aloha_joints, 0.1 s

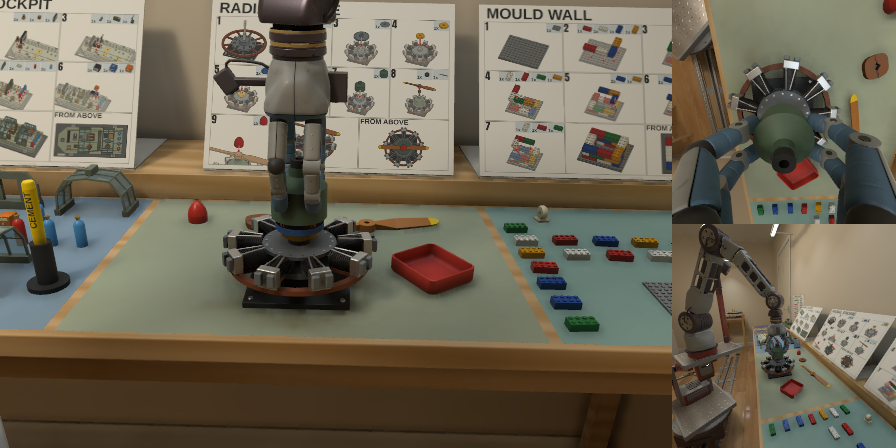R joints -25 25 116 0 39 -26, 727 208 124, 0 0 -100, 62 79 0, 51, tips 19 -34 146, 18 33 147, -18 33 146, -18 -33 146. Torso joints 393. Base. Camera 390 -319 355, 55 74 -40, 81 -59 2
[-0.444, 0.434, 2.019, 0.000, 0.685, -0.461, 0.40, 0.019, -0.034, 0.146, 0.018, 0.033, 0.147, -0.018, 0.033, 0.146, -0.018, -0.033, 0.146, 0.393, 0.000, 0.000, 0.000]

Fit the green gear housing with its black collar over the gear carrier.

[-0.445, 0.440, 2.022, 0.000, 0.677, -0.461, 0.29, 0.018, -0.023, 0.144, 0.018, 0.017, 0.143, -0.018, 0.017, 0.142, -0.018, -0.017, 0.142, 0.393, 0.000, 0.000, 0.000]
